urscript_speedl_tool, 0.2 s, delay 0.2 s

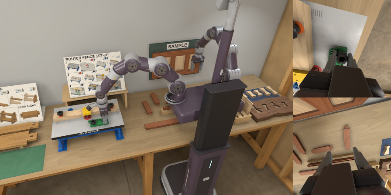R 433 915 1635, -1 100 0, 97 0 26, 68. L -270 979 1057, 0 100 0, 29 0 -96, 35. Base. Camera 1173, 0 60 80, 100 -1 0

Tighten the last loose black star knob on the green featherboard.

speedl(in_tool([-0.002, 0.001, -0.001, 0.00, 0.00, 0.00]), a=5) # right
rq_move(71) # right
speedl(in_tool([-0.002, -0.004, 0.000, 0.00, 0.01, 0.03]), a=5) # left
rq_move(118) # left
set_base([0.000, 0.000, 0.00])
